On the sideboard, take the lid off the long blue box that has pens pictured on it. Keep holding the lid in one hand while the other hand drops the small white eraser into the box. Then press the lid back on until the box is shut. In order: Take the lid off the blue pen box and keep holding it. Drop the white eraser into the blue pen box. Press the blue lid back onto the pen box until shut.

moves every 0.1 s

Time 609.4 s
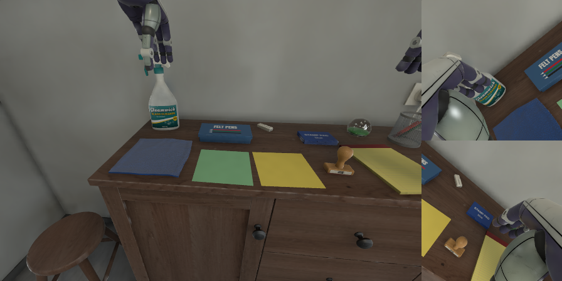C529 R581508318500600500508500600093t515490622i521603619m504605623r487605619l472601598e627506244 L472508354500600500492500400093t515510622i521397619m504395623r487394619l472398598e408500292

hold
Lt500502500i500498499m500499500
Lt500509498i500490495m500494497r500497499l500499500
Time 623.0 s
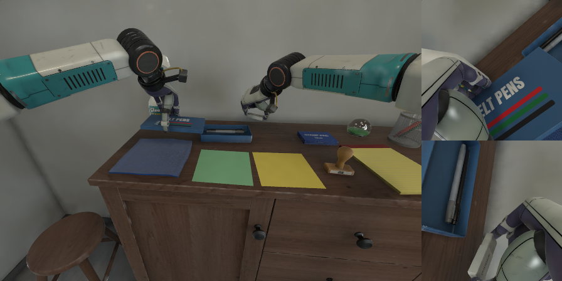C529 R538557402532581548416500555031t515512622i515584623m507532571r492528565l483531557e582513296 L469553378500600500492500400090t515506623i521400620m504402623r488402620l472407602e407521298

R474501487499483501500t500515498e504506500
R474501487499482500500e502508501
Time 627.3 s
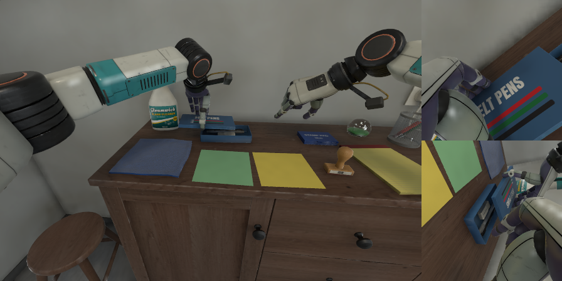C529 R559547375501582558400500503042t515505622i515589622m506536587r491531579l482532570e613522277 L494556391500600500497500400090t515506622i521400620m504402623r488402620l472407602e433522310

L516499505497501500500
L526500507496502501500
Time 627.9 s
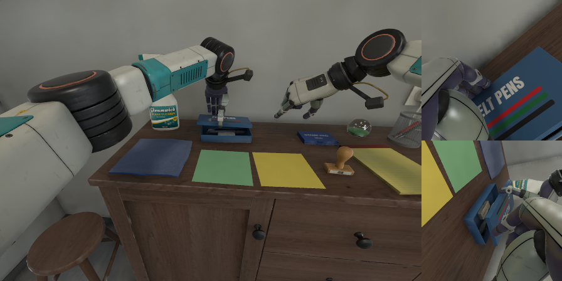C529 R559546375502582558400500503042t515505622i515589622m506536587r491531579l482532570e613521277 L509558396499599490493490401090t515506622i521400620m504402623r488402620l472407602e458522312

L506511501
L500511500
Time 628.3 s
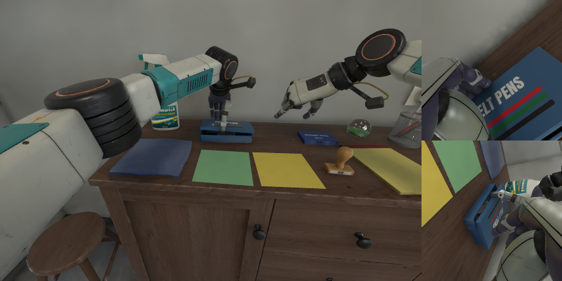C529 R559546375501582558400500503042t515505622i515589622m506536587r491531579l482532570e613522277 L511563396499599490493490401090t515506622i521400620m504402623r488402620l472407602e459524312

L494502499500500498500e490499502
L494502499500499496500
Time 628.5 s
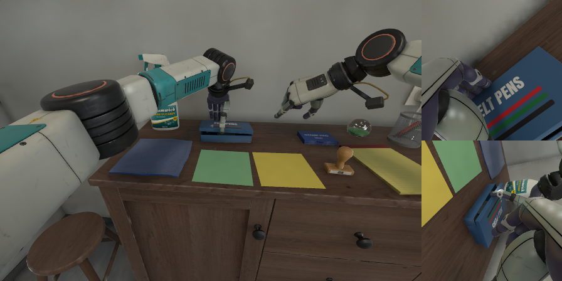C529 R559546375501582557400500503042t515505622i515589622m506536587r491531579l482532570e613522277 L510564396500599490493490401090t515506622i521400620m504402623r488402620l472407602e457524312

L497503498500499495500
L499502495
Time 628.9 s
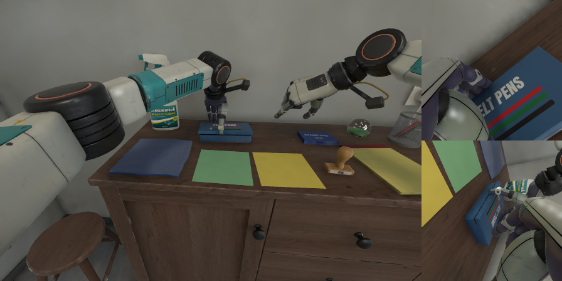C529 R559546375501582558400500503042t515505622i515589622m506536587r491531579l482532570e613522277 L509565395505599491493492401090t515506623i521400620m504402623r488402620l472407602e451525312

L499503496505500500500
L500503498506500500500
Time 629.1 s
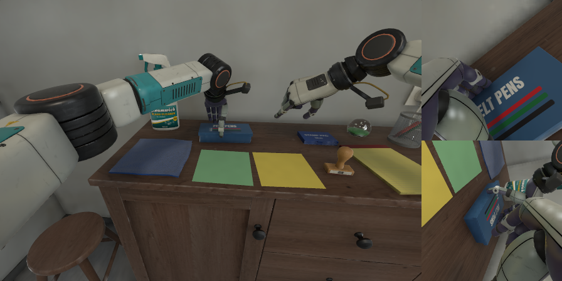C529 R559546375501582558400500503042t515505622i515589622m506536587r491531579l482532570e613521277 L509565394505600494493494400090t515506623i521400620m504402623r488402620l472407602e448526312

L500502499505500499500
hold
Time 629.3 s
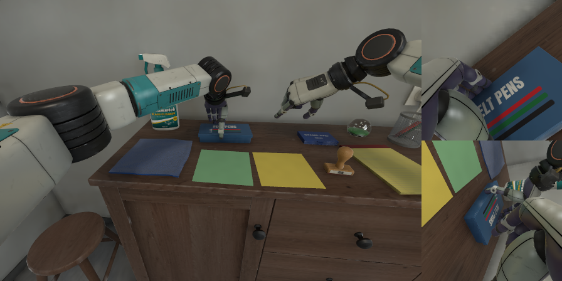C529 R559546375501582558400500503042t515505622i515589622m506536587r491531579l482532570e613522277 L509566394505600499493500400090t515506622i521400620m504402623r488402620l472407602e445527312

L500500499
hold
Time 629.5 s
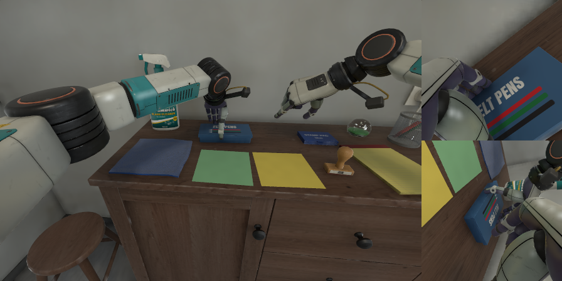C529 R559546375501582558400500503042t515505622i515589622m506536587r491531579l482532570e613522277 L509566394506600500493500400090t515506622i521400620m504402623r488402620l472407602e445527312

Li501506502m501511501r499503501
hold
L500500500
L500503500
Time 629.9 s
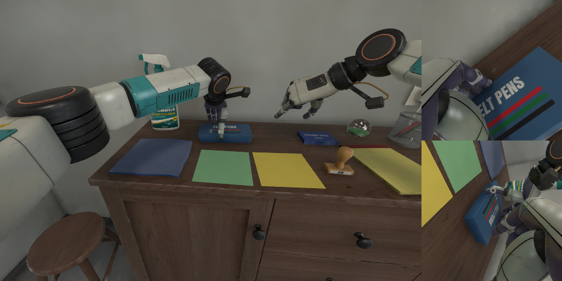C529 R559546375502582558400500503042t515505622i515589622m506536587r491531579l482532570e613522277 L509566394506600500493500400090t515506622i522400620m504402623r487402620l472407602e445527312

L500507499t498476501r500502500
L500509499
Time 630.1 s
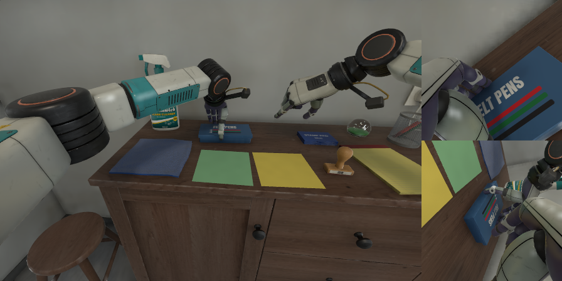C529 R559546375502582558400500503042t515505622i515589622m506536587r491531579l482532570e613522277 L509567394506600500493501400090t515506622i522400620m504402623r487401620l472407602e445527312

L500512500
L500512500
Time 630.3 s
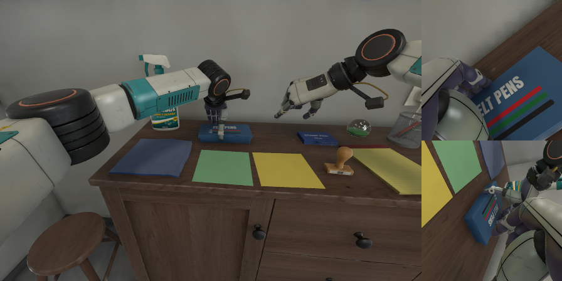C529 R559546375502582558400500503042t515505622i515589622m506536587r491531579l482532570e613522277 L509567394506600500493501400090t515506622i522400620m504402623r487401620l472407602e445528312

L500512499t499476502r501504501
hold
L500511499
L500507499t501476502i499512503m500510500r500502500
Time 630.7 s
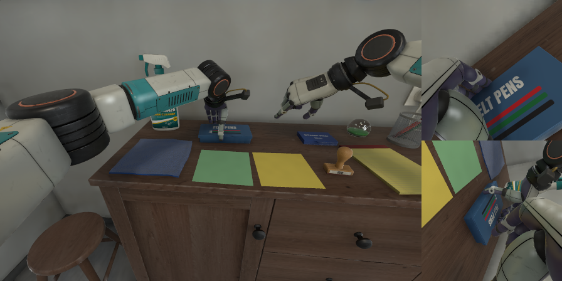C529 R559546375502582558400500503042t515505622i515589622m506536587r491531579l482532570e613522277 L509567394506600501493501400090t514506622i522400620m504402623r487401620l472407602e445528312

L500503499
L500499499
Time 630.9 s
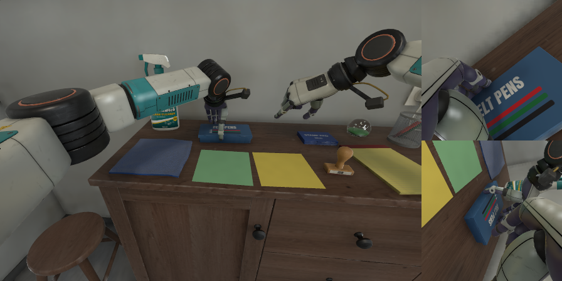C529 R559546375502582558400500503042t515505622i515589622m506536587r491531579l482532570e613522277 L509567394506600500493500400090t515506622i521400620m504402623r487402620l472407602e445528312

L500496499
L500494499i500510502r500503501
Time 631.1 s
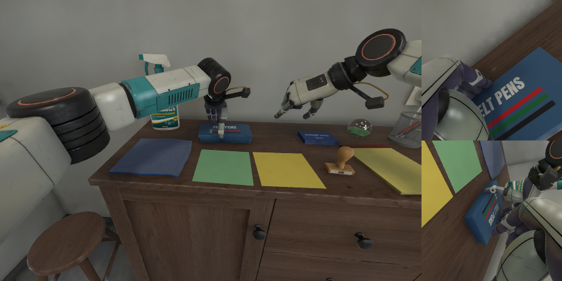C529 R559546375501582557400500503042t515505622i515589622m506536587r491531579l482532570e613521276 L509566394506600499493500400090t515507622i521401621m504402623r487402620l472407602e445527312

R500499500 L500493500
R501500500 L501496500
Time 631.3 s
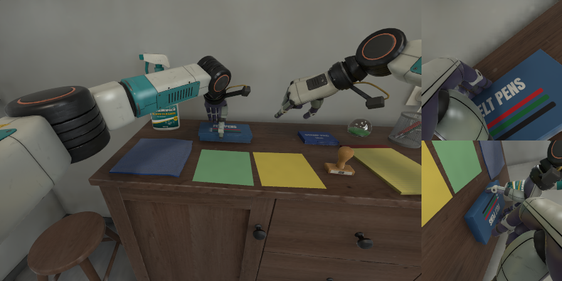C529 R559546375502582558400500503042t515505622i515589622m506536587r491531579l482532570e613521276 L509565394506600499493500400090t515507622i521401621m504402623r487402620l472407602e445527312

hold
L501498499t500475501i500509502r500501500
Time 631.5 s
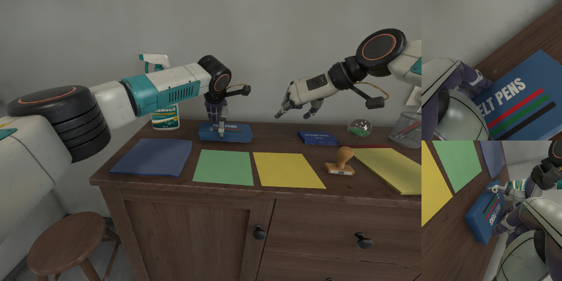C529 R560546375502582558400500503042t515505622i515589622m506536587r491531579l482532570e613522276 L509565394506600499493500400090t515507622i521401621m504402623r487402620l472407602e445527312

hold
hold
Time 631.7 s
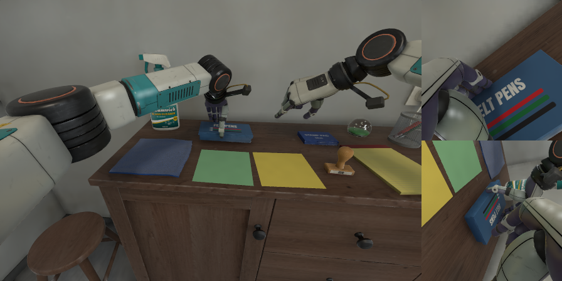C529 R560546375502582558400500503042t515505622i515589622m506536587r491531579l482532570e613522276 L509565394506600499493500400090t515507622i521401621m504402623r487402620l472407602e445527312

L499499500
hold
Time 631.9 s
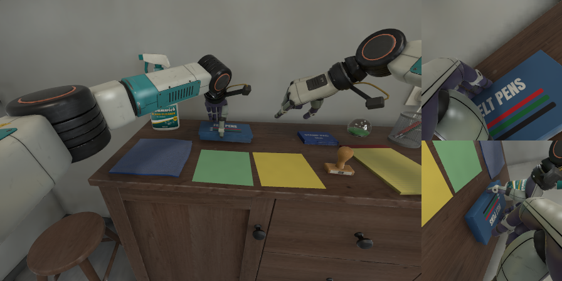C529 R559546375502582558400500503042t515505622i515589622m506536587r491531579l482532570e613522276 L509565394506600499493500400090t515507622i522401621m504402623r487402620l472407602e445527312

L499501500t499475501r501503500e498497499
L499503499t499476502i500508502l501501501
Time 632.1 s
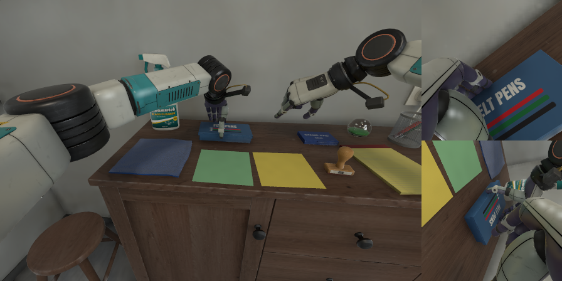C529 R559546375502582558400500503042t515505622i515589622m506536587r491531579l482532570e613522276 L509565394506600499493500400090t515507622i522401621m504402623r487402620l472407602e445526312

L499503499t500489501i500504501m500504500r500501500l501500500
L500503499t501500500i500499500m500499500r499500500l500499500
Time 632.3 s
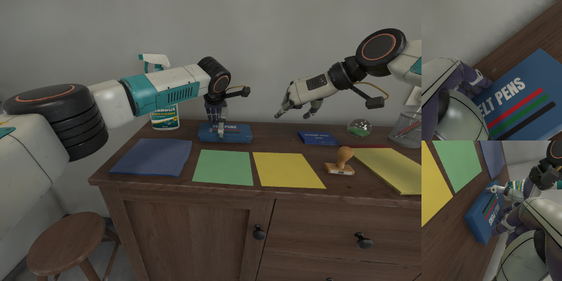C529 R559546375502582558400500503042t515505622i515589622m506536587r491531579l482532570e613522276 L509566394506600499493500400090t514507622i522401621m504402623r488402619l472408603e445526312

Lr499499500l499497499
Lt500500501m500499500r500499500
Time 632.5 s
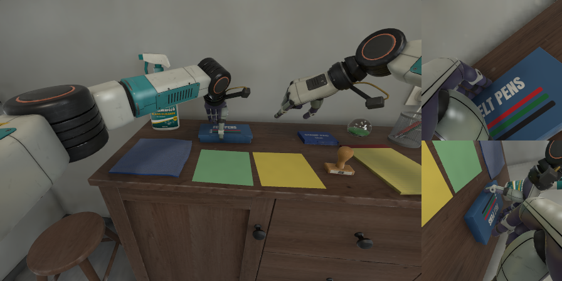C529 R559546375502582558400500503042t515505622i515589622m506536587r491531579l482532570e613522276 L509567394506600499493500400093t515509622i522400620m504401623r487401619l472406602e445526312

Lt500500501i500499500m500499500r500498500l499497499
Lt500501500m500498500r500497500l500497499
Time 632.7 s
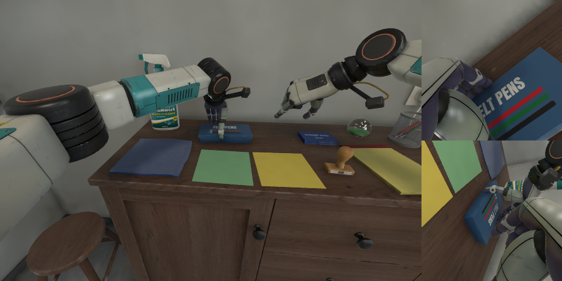C529 R559546375502582558400500503042t515505622i515589622m506536587r491531579l482532570e613522276 L509566394506600499493500400093t515509622i522399620m504400623r487400619l471404602e445526312

L500494500t500505497i500495498m500494500r500497501l500494497
L500485499t498509495i500491496m500489497r500490497l501490494
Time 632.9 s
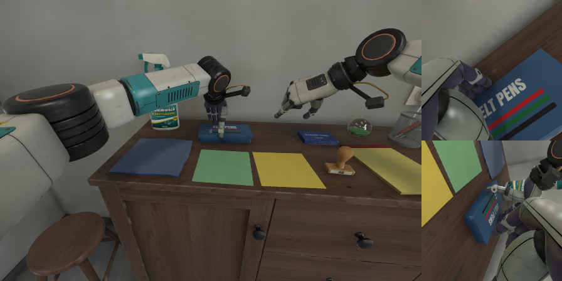C529 R559546375502582557400500503042t515505622i515589622m506536587r491531579l482532570e613521276 L509565394506600499493500400093t515512621i522397619m504397623r487398620l471401600e445526312

R500498499 L499475496t498510495i500490495m500488496r500488496l500486490
L496470492t499506497
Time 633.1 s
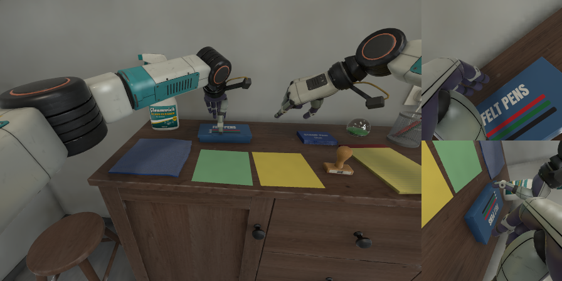C529 R559546375501582558400500503042t515505622i515589622m506536587r491531579l482532570e613522277 L509559393506600500493500400093t514518618i522390616m504389620r487389617l472392594e445524312

L492469485t501501499
L488470476r501499499
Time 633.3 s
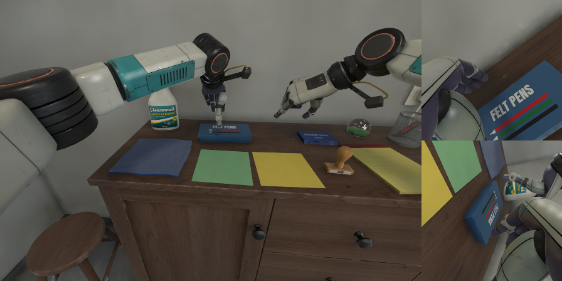C529 R559546375501582557400500502042t515505622i515589622m506536587r491531579l482532570e612521277 L507552389506600500493500400093t514518617i522388615m504387619r487387616l471389591e442521311

L486472472l500501500e473483493
L487476472500500501500l500501501
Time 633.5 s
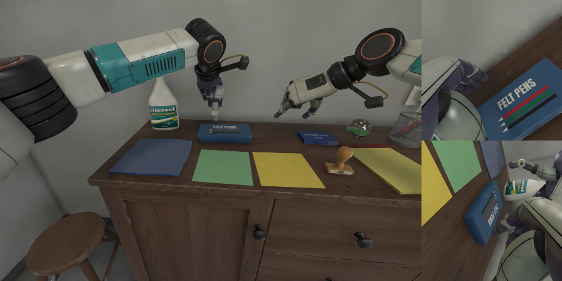C529 R559546375501582557400500502042t515505622i515589622m506536587r491531579l482532570e612521277 L504546383506600500493501400093t515518617i522388615m504387619r488387615l471389591e436517309

L489482476l500502502
R501500499 L493487482l500502502
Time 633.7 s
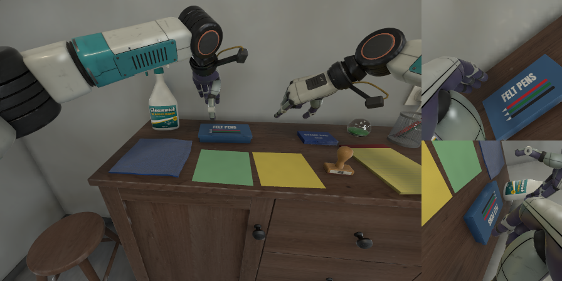C529 R559546375501582558400500503042t515505622i515589622m506536587r491531579l482532570e612521277 L502543378505600501493501400093t515518617i522388615m504387619r488387615l471390592e431515308

Re501497498 L496492490
hold
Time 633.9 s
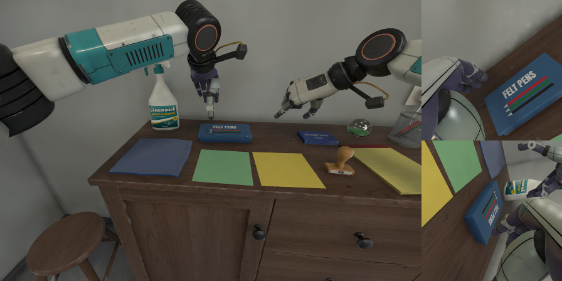C529 R559546375501582557400500503042t515505622i515589622m506536587r491531579l482532570e613521276 L501541376505600500493501400093t515518617i522388615m504387619r488387615l471391593e429514307

L500499499
hold
hold
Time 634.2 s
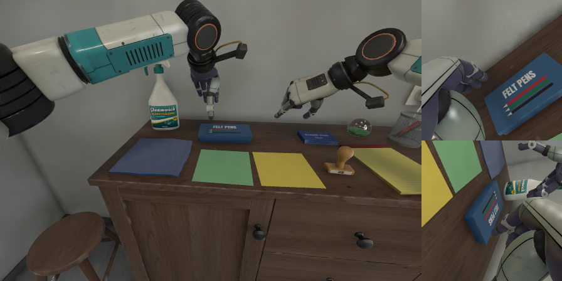C529 R559546375501582557400500503042t515505622i515589622m506536587r491531579l482532570e613521276 L501541376505600500493500400093t515518617i522388615m504387619r488387615l471391593e429514307

hold
hold
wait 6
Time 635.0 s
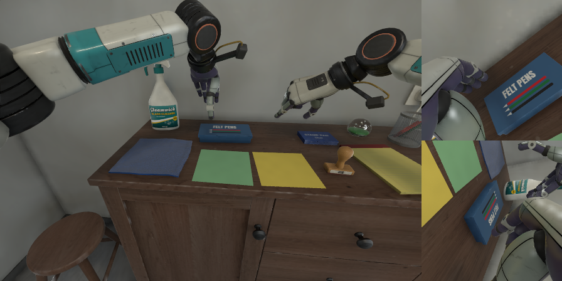C529 R559546375501582558400500503042t515505622i515589622m506536587r491531579l482532570e613521276 L501541376505600500493500400093t515518617i522388615m504387619r488387615l471391593e430514307

hold
hold
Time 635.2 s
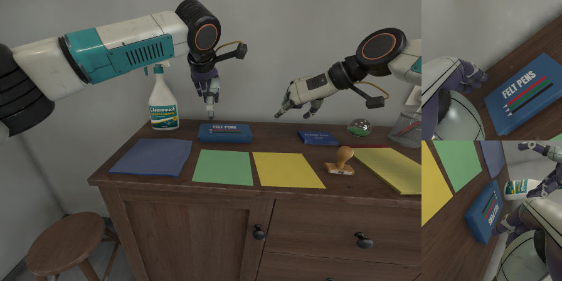C529 R559546375501582557400500503042t515505622i515589622m506536587r491531579l482532570e613521276 L501541376505600500493500400093t515518617i522388615m504387619r488387615l471391593e429514307

hold
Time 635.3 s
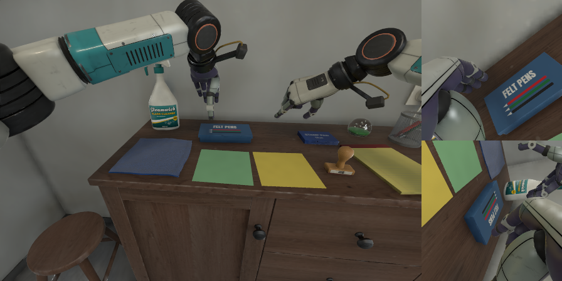C529 R559546375501582557400500503042t515505622i515589622m506536587r491531579l482532570e613521276 L501541376505600500493500400093t515518617i522388615m504387619r488387615l471391593e429514307

hold
R500500500 L500499500
R501500500
L501499499
hold
hold
hold
R499499499
hold
hold
hold
hold
hold
hold
hold
hold
hold
hold
hold
hold
hold
hold
hold
hold
hold
hold
hold
hold
L499499499
hold
R500499500 L500500500
R499499501 L499500500
L499499500
hold
hold
hold
hold
hold
hold
hold
hold
hold
hold
hold
hold
hold
hold
hold
hold
hold
hold
hold
hold
hold
hold
hold
L501499499
R501500499
hold
R500499500
hold
hold
L500499499
L499499499
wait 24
R499500500 L499500500
hold
R499499500
hold
L500499500
R501499499 L501499499
L501499499
hold
hold
hold
hold
hold
hold
hold
hold
hold
hold
hold
hold
hold
hold
hold
hold
hold
hold
hold
R500500499 L500500500
R501500499 L501500500
hold
hold
hold
hold
R499499500
done
